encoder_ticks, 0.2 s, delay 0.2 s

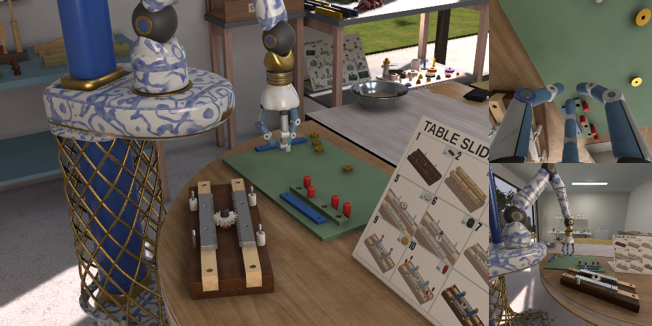R joints -4 29 -6 132 7 19 -14, 396 -9 861, 0 0 -100, 99 11 0, 23, tips 0 -20 146, 17 10 146, -17 10 146. Torso joints 570. Base. Camera 937 -1207 1426, -43 80 -42, 89 45 -4
2006,2381,1985,3547,2131,2269,1886,23,0,-20,146,17,10,146,-17,10,146,570,0,0,2048

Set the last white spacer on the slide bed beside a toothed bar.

1808,2398,1990,3583,2171,2217,2047,24,0,-20,146,17,9,146,-17,9,147,570,0,0,2048
